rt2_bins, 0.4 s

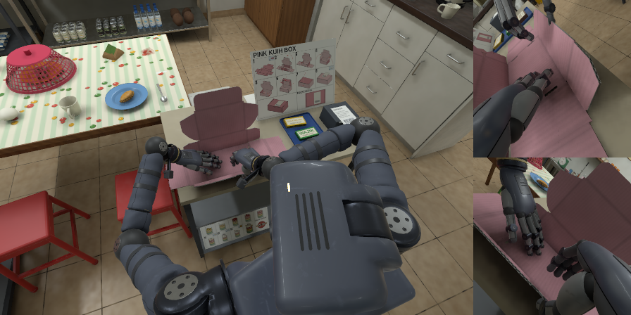R 475 -34 837, 22 5 -97, 94 26 23, 42, tips 15 16 125, 21 74 125, 4 74 126, -12 75 122, -27 76 109. L 554 122 765, 1 -1 -100, 3 100 -1, 31, tips 56 -104 74, 26 -144 96, 3 -157 97, -18 -149 92, -40 -123 85. Base. Camera 2 169 1596, 56 -22 -80, -34 -94 3

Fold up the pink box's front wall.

0 143 127 126 118 164 121 194 128 129 128 128 128 128 128 128 128 128 128 128 128 128 128 128 128 128 128 128 128 213 128 128 128 128 129 129 129 132 132 128 130 130 128 128 128 128 128 128
